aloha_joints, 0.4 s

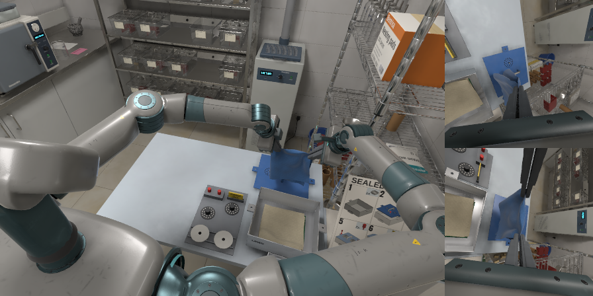R joints 108 67 -111 93 -80 51 -69, 713 -445 242, 49 27 -83, 86 -3 50, 5. L joints 101 -17 -104 58 83 -56 -14, 718 -311 243, 47 -31 -83, 87 -3 50, 3. Torso joints 768. Base. Camera -52 -285 912, 71 19 -68, 27 -96 2
[1.764, -0.304, -1.817, 1.012, 1.448, -0.982, -0.249, 0.02, 1.884, 1.163, -1.935, 1.615, -1.398, 0.895, -1.210, 0.04, 0.768, 0.000, 0.000, 0.000]

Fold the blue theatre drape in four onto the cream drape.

[1.764, -0.305, -1.818, 1.012, 1.447, -0.983, -0.247, 0.03, 1.884, 1.164, -1.935, 1.617, -1.400, 0.894, -1.208, 0.03, 0.768, 0.000, 0.000, 0.000]
